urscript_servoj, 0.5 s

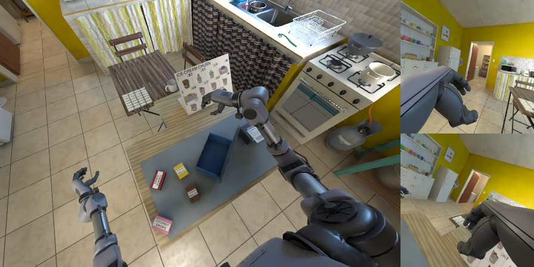R joints 13 35 123 57 -67 1, 540 -271 319, 28 35 -89, 83 39 41, 36, tips 15 22 124, 23 72 125, 5 73 125, -13 73 122, -34 73 109. L joints 18 15 60 51 1 12, 667 406 72, 78 -34 -53, -59 -69 -42, 44, tips 15 -17 124, 23 -76 125, 5 -76 125, -13 -77 122, -34 -77 109. Torso joints 592. Base. Camera 215 -33 826, 41 -24 -88, -51 -86 0
servoj([0.2193, 0.6092, 2.1395, 0.9944, -1.1660, 0.0182]) # right
rq_move(160) # right
set_thumb([0.015, 0.022, 0.124]) # right
set_index([0.023, 0.072, 0.125]) # right
set_middle([0.005, 0.073, 0.125]) # right
set_ring([-0.013, 0.073, 0.122]) # right
set_little([-0.034, 0.073, 0.109]) # right
servoj([0.3152, 0.2634, 1.0418, 0.8966, 0.0250, 0.2071]) # left
rq_move(138) # left
set_thumb([0.015, -0.017, 0.124]) # left
set_index([0.023, -0.076, 0.125]) # left
set_middle([0.005, -0.076, 0.125]) # left
set_ring([-0.013, -0.077, 0.122]) # left
set_little([-0.034, -0.077, 0.109]) # left
set_torso([0.592])
set_base([0.000, 0.000, 0.0000])

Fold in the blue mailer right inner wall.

servoj([0.2192, 0.6091, 2.1398, 0.9932, -1.1661, 0.0182]) # right
set_ring([-0.014, 0.073, 0.122]) # right
servoj([0.1412, 0.3029, 1.3737, 0.8191, -0.4108, 0.2726]) # left
rq_move(137) # left
set_middle([0.005, -0.077, 0.125]) # left
set_ring([-0.014, -0.077, 0.122]) # left
